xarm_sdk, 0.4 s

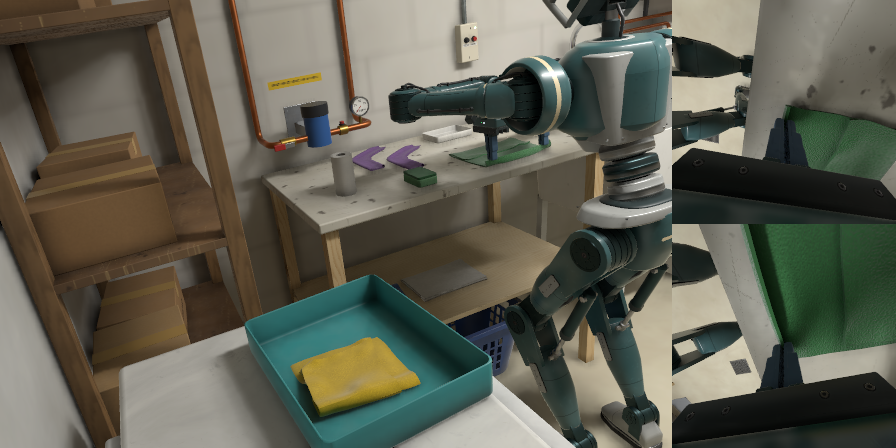R 343 -89 915, -5 0 -100, 100 1 -5, 3. L 338 111 914, -5 0 -100, 100 2 -5, 3. Base. Camera -944 1072 1390, 88 -29 -38, -37 -92 -14
right.set_servo_cartesian([343.5, -88.7, 915.3, -176.9, -0.1, 90.8])
right.set_gripper_position(24)
left.set_servo_cartesian([338.1, 111.3, 914.2, -176.9, 0.1, 91.1])
left.set_gripper_position(25)
base.move(0.0, 0.0, 0.0)

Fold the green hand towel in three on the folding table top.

right.set_servo_cartesian([352.7, -87.7, 929.3, -177.0, -0.2, 90.8])
right.set_gripper_position(33)
left.set_servo_cartesian([347.6, 111.0, 927.8, -177.0, 0.1, 91.1])
left.set_gripper_position(41)
base.move(-0.2, 0.0, 0.0)
